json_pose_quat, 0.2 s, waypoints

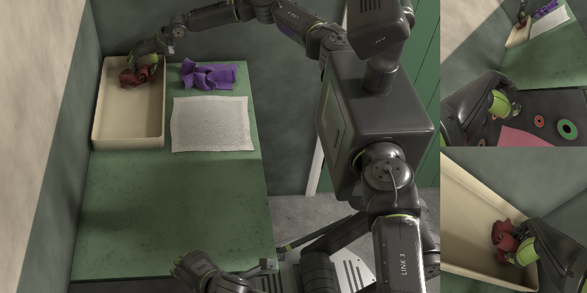R 604 -542 900, 17 -3 -99, 98 -9 17, 35, tips 15 22 124, 21 73 125, 4 71 125, -13 72 122, -28 78 110. L 428 297 982, 8 -14 -99, -50 85 -17, 27, tips 16 -29 123, 21 -70 124, 4 -73 124, -12 -75 122, -28 -77 109. Base. Camera 415 799 1959, -4 -67 -74, -100 6 0
{"right": {"position": [0.604, -0.542, 0.900], "rotation": [0.069, 0.735, 0.673, 0.051], "gripper": 0.035, "thumb": [0.015, 0.022, 0.124], "index": [0.021, 0.073, 0.125], "middle": [0.004, 0.071, 0.125], "ring": [-0.013, 0.072, 0.122], "little": [-0.028, 0.078, 0.110]}, "left": {"position": [0.428, 0.297, 0.982], "rotation": [0.021, -0.259, 0.962, -0.081], "gripper": 0.027, "thumb": [0.016, -0.029, 0.123], "index": [0.021, -0.070, 0.124], "middle": [0.004, -0.073, 0.124], "ring": [-0.012, -0.075, 0.122], "little": [-0.028, -0.077, 0.109]}, "base": [0.000, 0.000, 0.000]}

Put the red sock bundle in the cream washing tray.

{"right": {"position": [0.603, -0.543, 0.905], "gripper": 0.047, "thumb": [0.015, 0.019, 0.124], "index": [0.019, 0.081, 0.125], "middle": [0.004, 0.077, 0.125], "ring": [-0.012, 0.075, 0.122], "little": [-0.028, 0.077, 0.109]}, "left": {"rotation": [0.021, -0.259, 0.962, -0.082], "gripper": 0.040, "thumb": [0.015, -0.020, 0.125], "index": [0.021, -0.074, 0.126], "middle": [0.004, -0.074, 0.126], "little": [-0.028, -0.076, 0.109]}}
